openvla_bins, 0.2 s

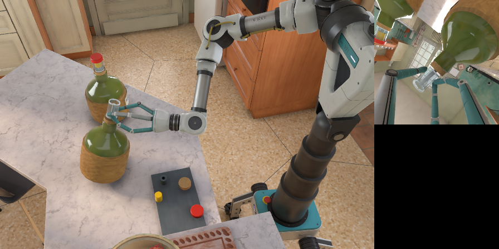R -260 -25 1148, -99 -8 7, -11 77 -63, 36, tips 0 -34 198, -16 7 193, -20 5 203. Base. Camera 1137, 0 -65 -76

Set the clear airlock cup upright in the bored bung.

113 140 118 128 128 128 91 128 128 128 128 128 128 128 128 128 128 128 128
